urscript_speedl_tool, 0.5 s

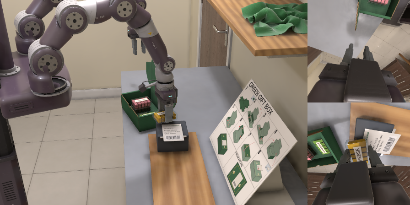R 33 782 1302, 1 100 -1, 38 -1 -93, 56. L -81 677 1726, 0 100 -1, -92 -1 -39, 34. Base. Camera 1768, -1 49 87, 100 2 0

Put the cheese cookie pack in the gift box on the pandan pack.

speedl(in_tool([-0.001, -0.286, 0.036, -0.01, 0.00, -0.02]), a=5) # right
rq_move(111) # right
speedl(in_tool([-0.001, 0.000, 0.000, 0.00, 0.00, 0.00]), a=5) # left
rq_move(163) # left
set_base([0.000, 0.000, 0.000])
